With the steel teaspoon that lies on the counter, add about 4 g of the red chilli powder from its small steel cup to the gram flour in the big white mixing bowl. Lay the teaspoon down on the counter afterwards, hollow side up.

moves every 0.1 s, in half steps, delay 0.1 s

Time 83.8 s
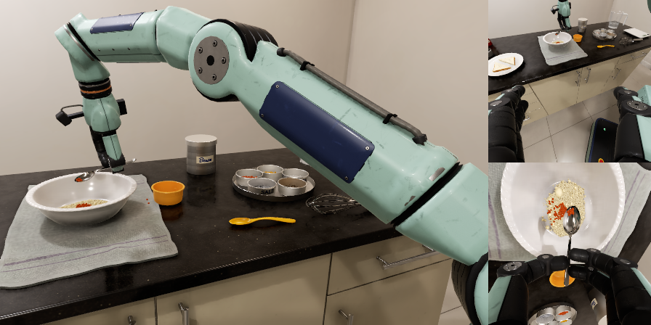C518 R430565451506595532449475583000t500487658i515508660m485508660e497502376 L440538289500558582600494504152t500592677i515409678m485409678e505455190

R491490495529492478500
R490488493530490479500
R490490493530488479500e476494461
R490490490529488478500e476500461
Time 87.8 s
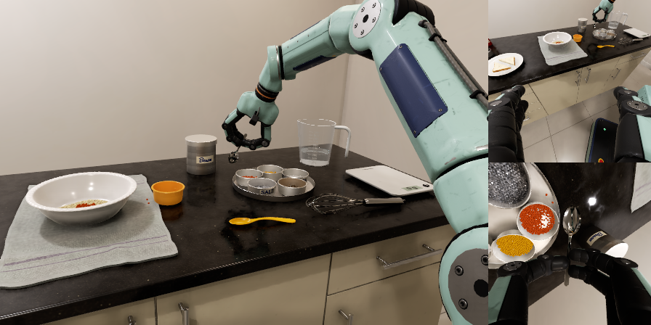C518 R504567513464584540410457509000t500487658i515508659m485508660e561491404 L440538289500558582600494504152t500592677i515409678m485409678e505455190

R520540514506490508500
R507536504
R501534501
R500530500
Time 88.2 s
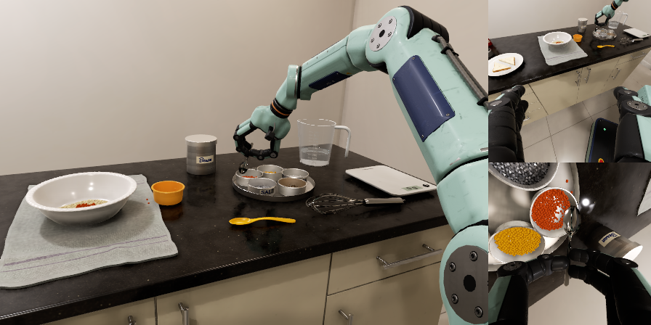C518 R509576517456580541412452499000t500487658i515508659m485508660e568496408 L440538289500558582600494504152t500592677i515409678m485409678e505455190

R500524500
R501514499497500500500
R501510499
hold
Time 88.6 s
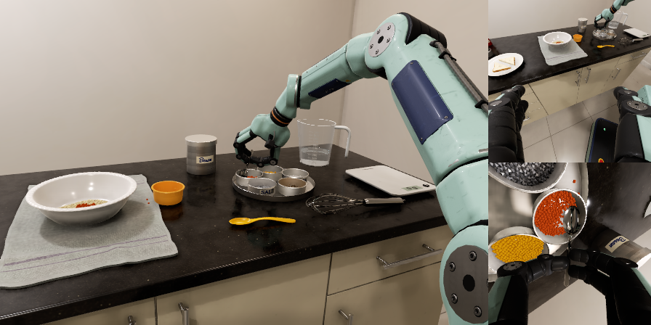C518 R509581517456580540412452500000t500487658i515508659m485508660e568498409 L440538289500558582600494504152t500592677i515409678m485409678e505455190

hold
hold
hold
hold
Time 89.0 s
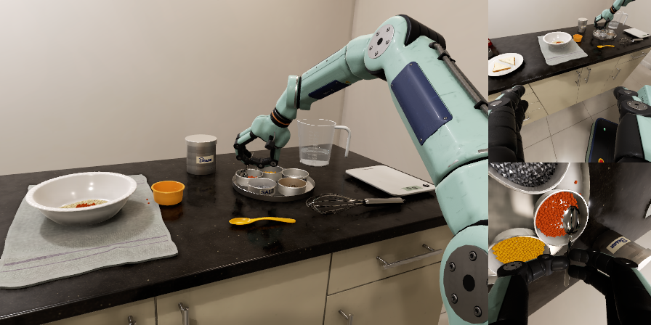C518 R509582517456581540412452500000t500487658i515508659m485508660e568499410 L440538289500558582600494504152t500592677i515409678m485409678e505455190

hold
hold
hold
hold
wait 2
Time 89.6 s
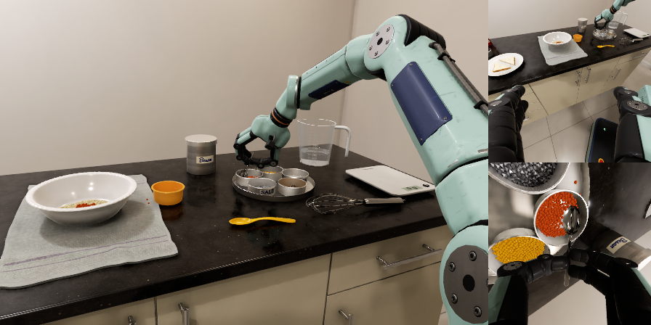C518 R509582517456581540412452500000t500487658i515508659m485508660e568499410 L440538289500558582600494504152t500592677i515409678m485409678e505455190

hold
hold
Ri500497498
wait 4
R504500498
R508500497
R514498494
R518498492
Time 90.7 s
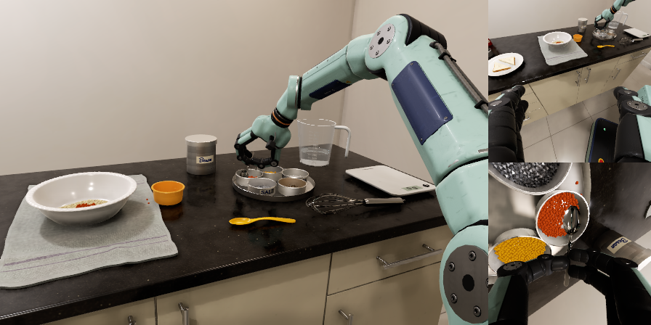C518 R510582517456581540412452500000t500487658i515508659m485508660e569498409 L440538289500558582600494504152t500592677i515409678m485409678e505455190

R524498492
R524500492
R524502492497502497500
R520500494496504493500
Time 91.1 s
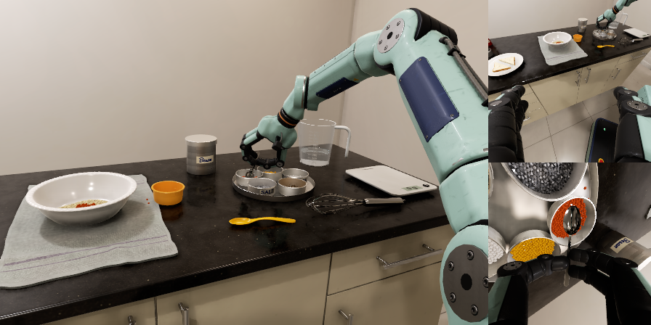C518 R514581515456581540412452500000t500487658i515508659m485508660e572496408 L440538289500558582600494504152t500592677i515409678m485409678e505455190

R514498494494508486500
R508496494492512479500
R503496497491514472500
R499496501491516469500
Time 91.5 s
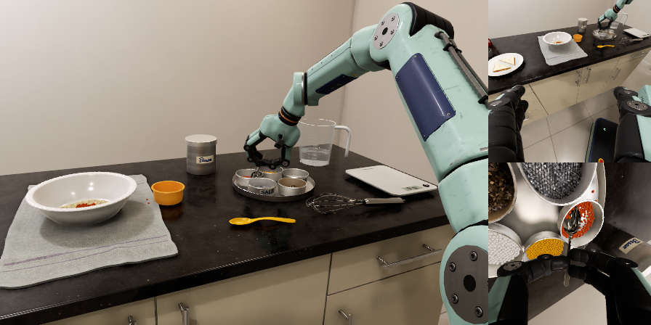C518 R518582514466586539408460507000t500487658i515508659m485508660e568494407 L440538289500558581600494504152t500592677i515409678m485409678e505455190

R497498503490518466500
R497496503492516468500
R496492502494512478500
R496488502497506489500
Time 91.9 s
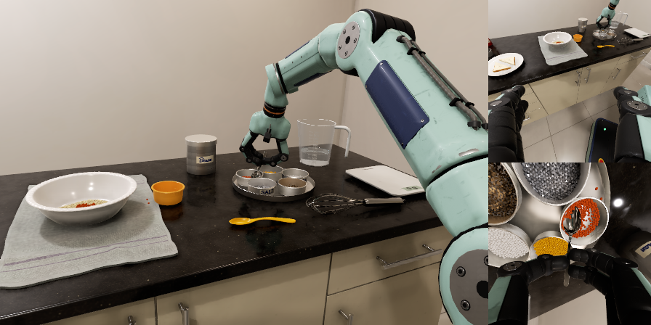C518 R518581514490593535404482519000t500487658i515508660m485508660e553497407 L440538289500558581600494505152t500592677i515409678m485409678e505455190

R490488502501494501500
R483490503505484510500
R480492506508476515500
R478496506509472520500
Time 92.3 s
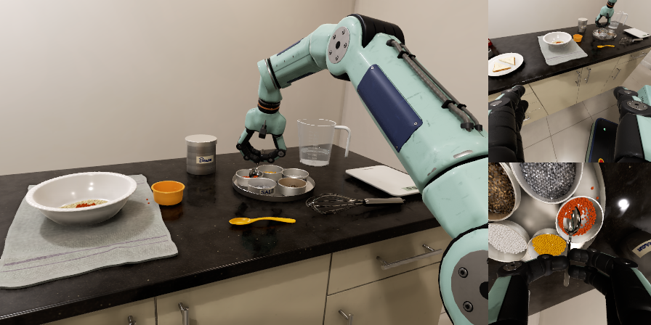C518 R516579515490593535403483516000t500487658i515508660m485508660e552498407 L440538289500558582600494504152t500592677i515409678m485409678e505455190

R479496505508472521500
R479496505506472522500
R477498504505470521500
R476502502505470521500
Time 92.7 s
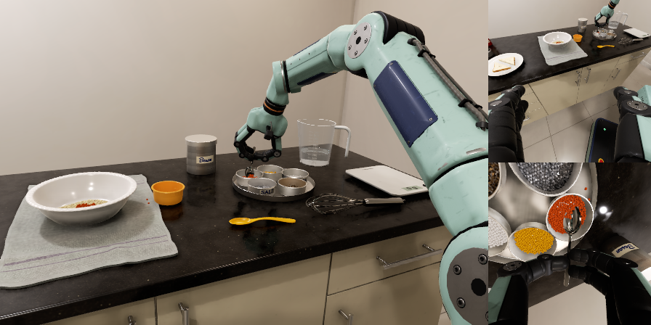C518 R511578516470588536405469496000t500487658i515508660m485508660e560498409 L440538289500558582600494504152t500592677i515409678m485409678e505455190

R476502499504470523500
R477502498505472521500
R484508499503480514500
R492512500500490508500
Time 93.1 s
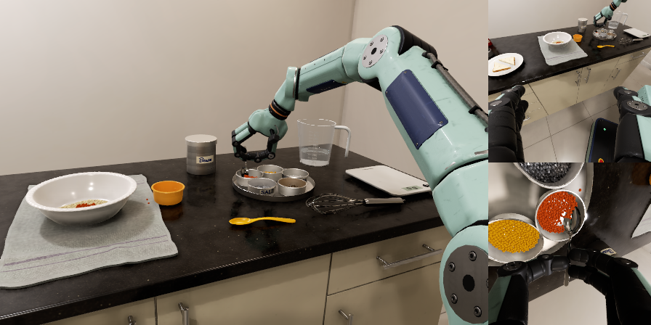C518 R505578516450581530413457475000t500487658i515508660m485508660e568504412 L440538289500558582600494504152t500592677i515409678m485409678e505455190

R497512500
R501508499t500503499i500498499
R501504499501500501500
hold
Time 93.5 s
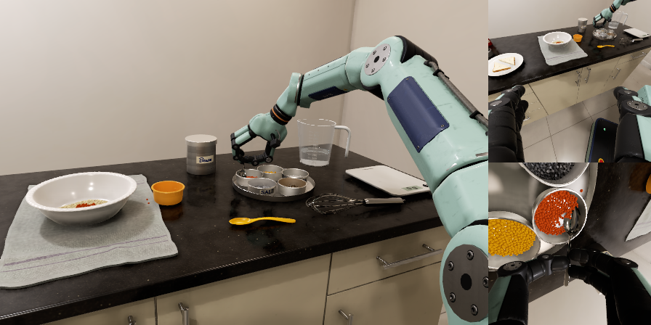C518 R504580516446580528416454471000t500487658i515508660m485508660e569507414 L440538289500558582600494504152t500592677i515409678m485409678e505455190

hold
hold
hold
hold
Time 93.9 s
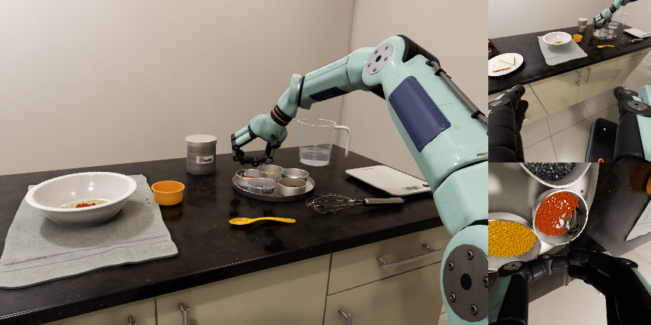C518 R504581516446579528417453471000t500488659i515508660m485508660e570506414 L440538289500558582600494504152t500592677i515409678m485409678e505455190

hold
hold
hold
hold
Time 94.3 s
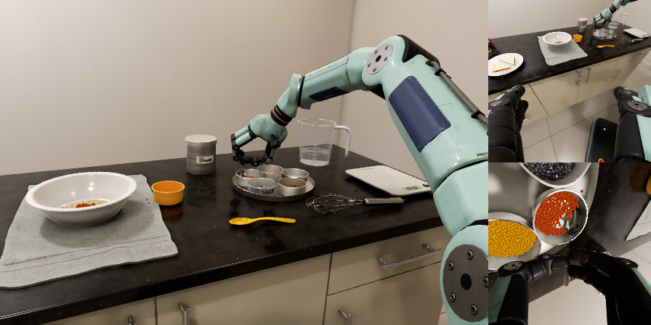C518 R504581516446579528417453471000t500488659i515508660m485508660e570506414 L440538289500558582600494504152t500592677i515409678m485409678e505455190

hold
hold
hold
hold
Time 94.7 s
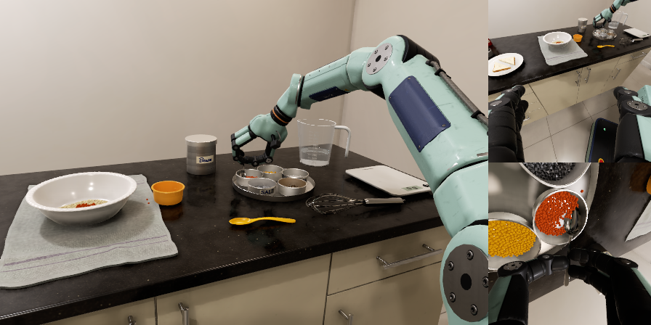C518 R504581516446579528417453471000t500488659i515508660m485508660e570506414 L440538289500558582600494504152t500592677i515409678m485409678e505455190

hold
hold
hold
hold
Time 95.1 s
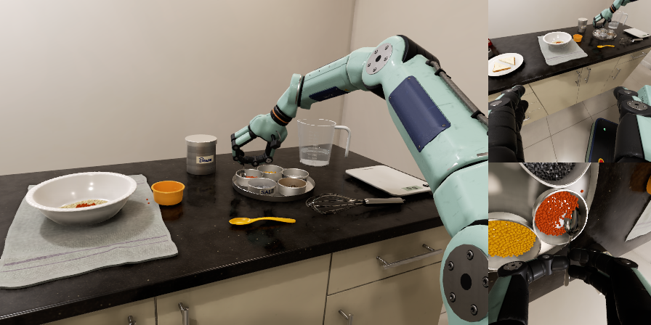C518 R504581516446579528417453471000t500488659i515508660m485508660e570506414 L440538289500558582600494504152t500592677i515409678m485409678e505455190

hold
hold
hold
hold
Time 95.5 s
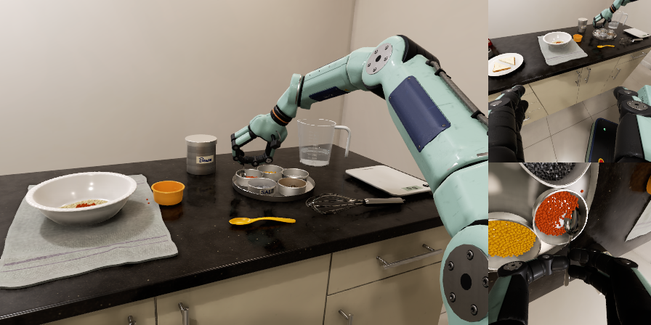C518 R504581516446579528417453471000t500488659i515508660m485508660e570506414 L440538289500558582600494504152t500592677i515409678m485409678e505455190

hold
hold
hold
hold
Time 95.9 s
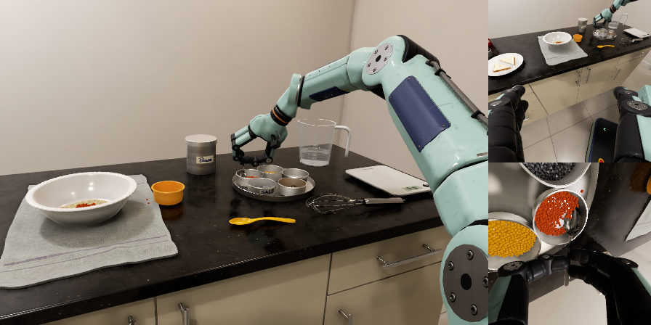C518 R504581516446579528417453471000t500488659i515508660m485508660e570506414 L440538289500558582600494504152t500592677i515409678m485409678e505455190

hold
hold
hold
hold
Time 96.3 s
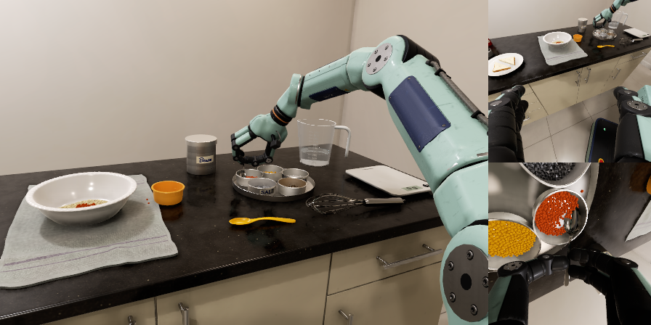C518 R504581516446579528417453471000t500488659i515508660m485508660e570506414 L440538289500558582600494504152t500592677i515409678m485409678e505455190

hold
hold
hold
hold
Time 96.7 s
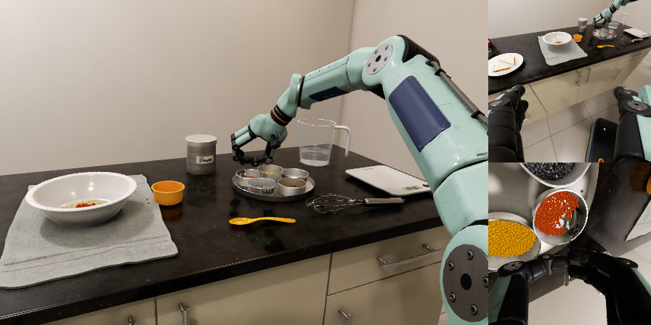C518 R504581516446579528417453471000t500488659i515508660m485508660e570506414 L440538289500558582600494504152t500592677i515409678m485409678e505455190

hold
hold
hold
hold
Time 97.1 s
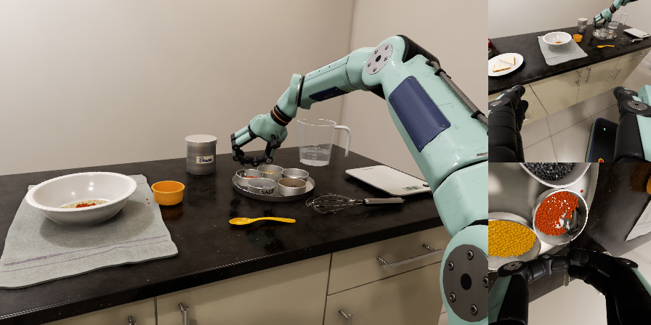C518 R504581516446579528417453471000t500488659i515508660m485508660e570506414 L440538289500558582600494504152t500592677i515409678m485409678e505455190

R504500498
R508500494
R514500491
R520500491
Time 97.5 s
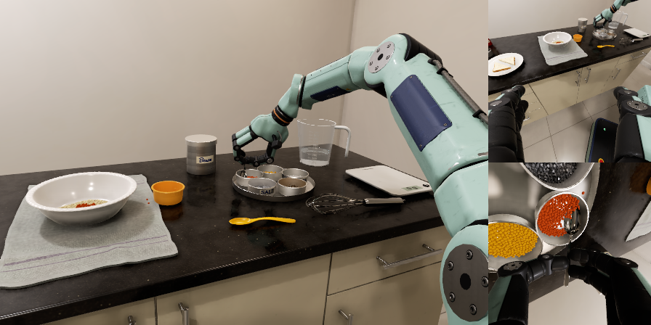C518 R505581515446579528417453471000t500488659i515508660m485508660e570506413 L440538289500558582600494504152t500592677i515409678m485409678e505455190

R524500492
R525500494
R524498501500502497500
R523498505500504492500
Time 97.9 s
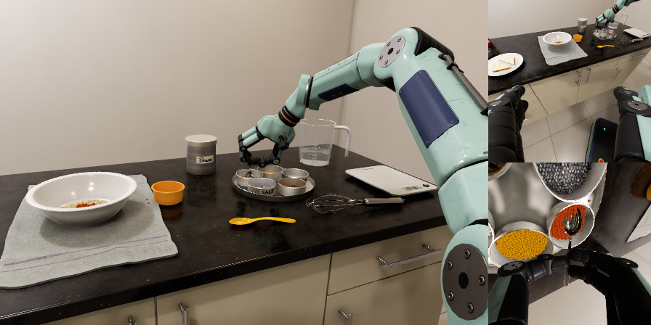C518 R510581514446579529416454471000t500488659i515508660m485508660e574503412 L440538289500558582600494504152t500592677i515409678m485409678e505455190

R516498507500508486500
R511498505499512480500
R503498503501516473500
R499496501500518467500
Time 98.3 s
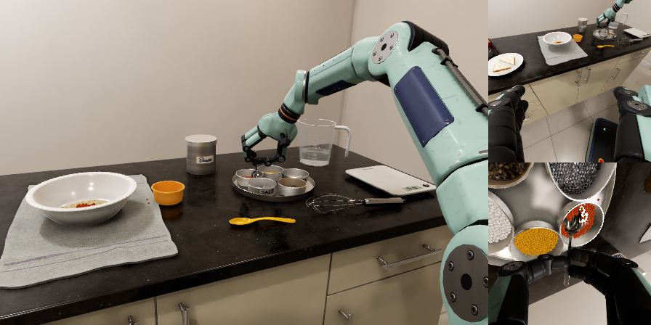C518 R514581515457585532410463477000t500488659i515508660m485508660e571501411 L440538289500558581600494504152t500592677i515409678m485409678e505455190

R496496502502518466500
R497496500502520466500
R497494500500520467500
R494488500500520467500
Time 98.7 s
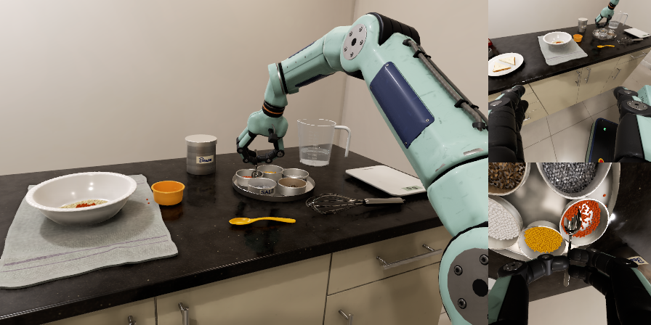C518 R514580515483592536402485490000t500488659i515508660m485508660e557498408 L440538289500558581600494504152t500592677i515409678m485409678e505455190

R494480500500518467500
R494476500500516470500
R496472502499516477500
R493476502497516486500
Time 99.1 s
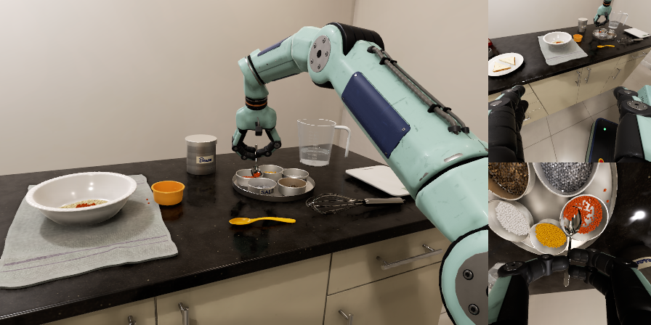C518 R514576515506593537400506502000t500488659i515508660m485508660e544501407 L440538289500558581600494505152t500592677i515409678m485409678e505455190

R500486503493522499500t500503498m500499500
R510498501489526512500
R520504499489530517500
R518506495489530520500
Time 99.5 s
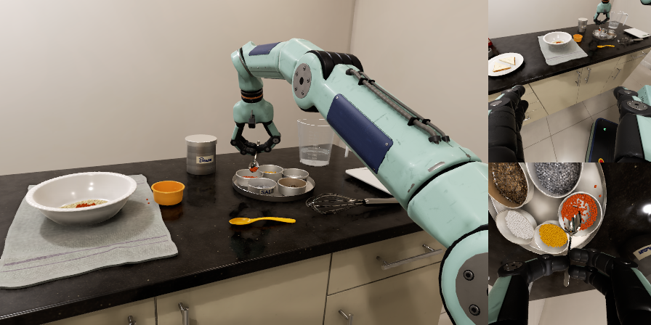C518 R515573516510595530402505518000t500488659i515508660m485508660e538512411 L440538289500558581600494504152t500592677i515409678m485409678e505455190

R517504494491530522500
R517504494491530522500
R517502497494530521500
R514502500496530521500
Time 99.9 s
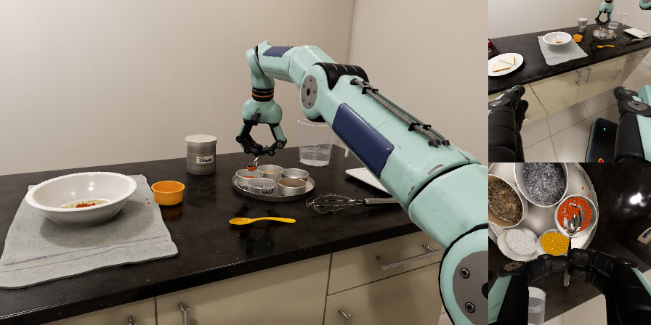C518 R518575514501597523409492540000t500488659i515508660m485508660e542516414 L440538289500558582600494504152t500592677i515409678m485409678e505455190

R508494491496530521500
R501486482495530520500
R486472474495526514500
R474462467493520510500
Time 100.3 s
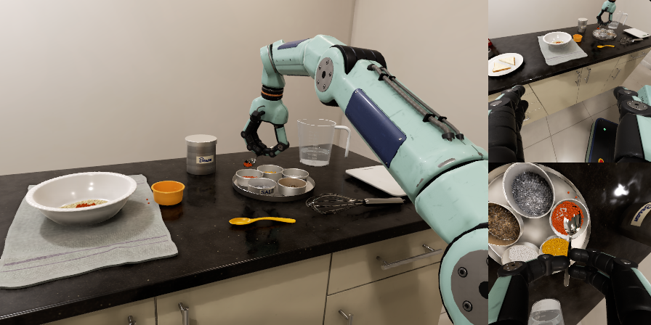C518 R519573512492598521422481559000t500488659i515508660m485508660e548509413 L440538289500558582600494504152t500592677i515409678m485409678e505455190

R461460463493516507500
R456464462493512507500
R448470459493508504500
R444474461493508504500
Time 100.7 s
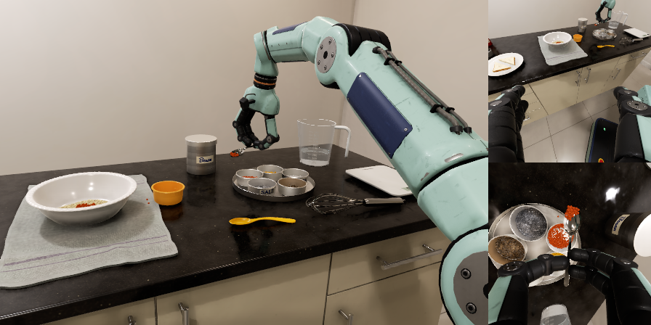C518 R511565504488598517430479568000t500488659i515508660m485508660e547501408 L440538289500558581600494504152t500592677i515409678m485409678e505455190

R439482459494508503500
R438488458494508503500
R435492455493508502500
R433496454493508502500
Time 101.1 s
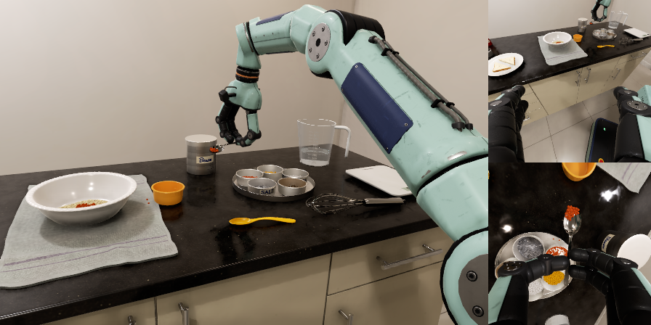C518 R498562496487598514434481573000t500488659i515508660m485508660e542497404 L440538289500558581600494504152t500592677i515409678m485409678e505455190

R431502454493508502500
R429502453493508502500
R426502450493508502500
R423502450493508502500
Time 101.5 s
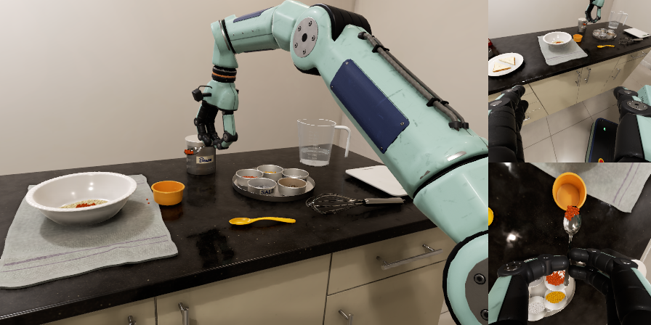C518 R483562486487599510439484578000t500488659i515508660m485508660e535496401 L440538289500558581600494504152t500592677i515409678m485409678e505455190

R422502449493508502500
R421504447493508502500
R419504446493508502500
R418504445494510503500
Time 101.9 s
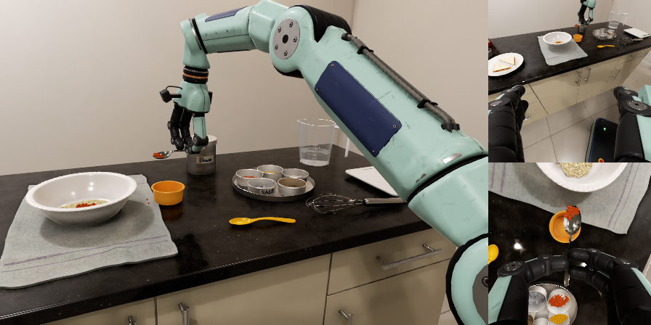C518 R466562474486599506444487582000t500488659i515508660m485508660e527496397 L440538289500558581600494504152t500592677i515409678m485409678e505455190

R415504445499510501500
R416506443501508499500
R416508443507506496500
R419510446513506493500
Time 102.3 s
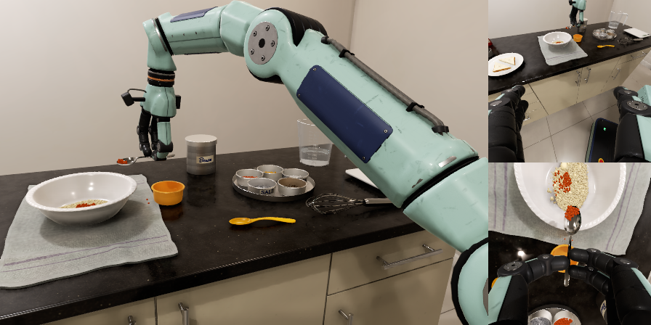C518 R448564463487599506450488586000t500488659i515508660m485508660e517498392 L440538289500558581600494504152t500592677i515409678m485409678e505455190

R428512451515506490500
R436510457515504490500
R451508468514504491500
R464504477511502494500
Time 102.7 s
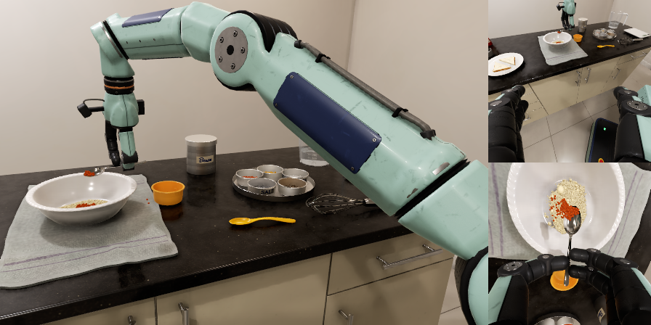C518 R434566453495598517452483586000t500488659i515508660m485508660e506500384 L440538289500558581600494504152t500592677i515409678m485409678e505455190

R483502489
R494502497501500499500
hold
R500500500
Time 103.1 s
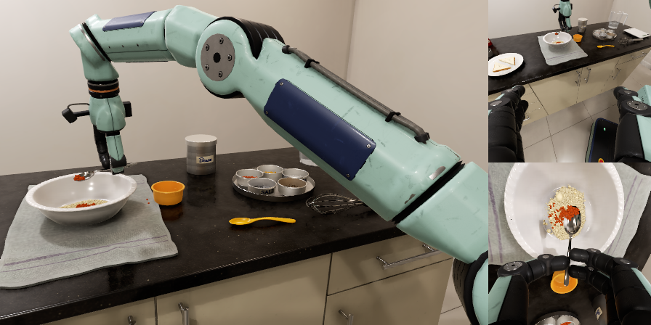C518 R430567451497598521452481586000t500488659i515508660m485508660e501502381 L440538289500558581600494504152t500592677i515409678m485409678e505455190

hold
hold
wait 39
Rt500504497
hold
